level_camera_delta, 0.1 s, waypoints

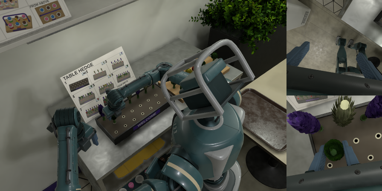R -222 939 788, -21 94 27, 77 0 63, 38. L -256 713 423, -1 100 0, 53 0 85, 110. Base. Camera 1897, -5 71 70, 100 6 0

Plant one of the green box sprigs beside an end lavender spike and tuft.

R501515500500500500491 L500500500499500499500 B500500500
